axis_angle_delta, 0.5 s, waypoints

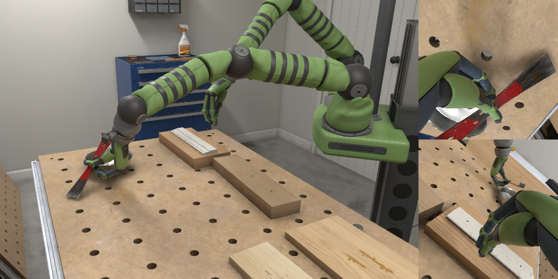R 516 310 116, 7 11 -99, 48 87 13, 0, tips 15 38 145, 25 46 145, 6 46 145. L 784 678 55, 91 -8 -40, 41 21 89, 1, tips 18 -28 147, 23 -45 139, 7 -42 137. Camera 148 1539 502, 28 -90 -34, -95 -30 1

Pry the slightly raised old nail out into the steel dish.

right position: 0.1 0.0 -0.1; rotation: 0.88 0.10 0.46 0.7; thumb: -0.1 -0.2 -0.1; index: -0.1 -0.1 -0.1; middle: 0.0 -0.1 0.0
left position: 0.0 0.0 2.5; rotation: 1.00 0.02 -0.07 7.5; gripper: 0.0; thumb: 0.1 -2.3 -0.2; index: -0.4 1.4 -0.8; middle: -0.3 1.3 -1.0
